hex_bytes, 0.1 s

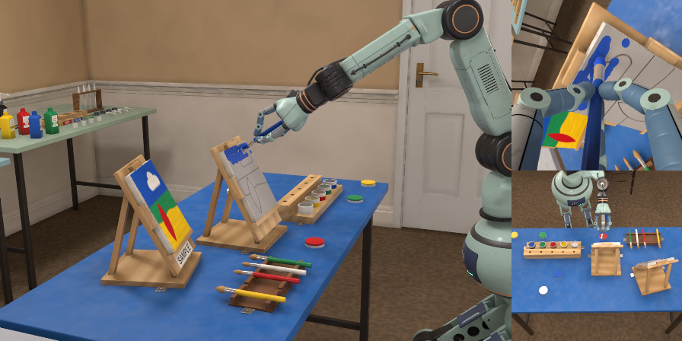R 8 320 1595, -74 60 29, 56 80 -22, 5, tips 0 -11 144, 9 6 144, -10 5 145. Base. Camera 608, 0 25 97, 100 1 0

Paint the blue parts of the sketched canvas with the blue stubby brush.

75C7F77FE800800800EC9800800800800800800800800800800800800
